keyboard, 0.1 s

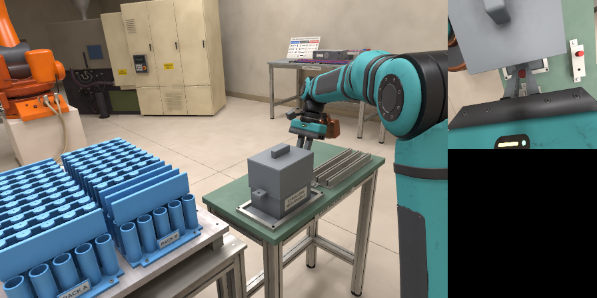R 224 434 923, -26 94 -22, -65 0 76, 15. Camera 536, -3 38 92, 100 8 0

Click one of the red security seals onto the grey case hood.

> f4 s1 x15
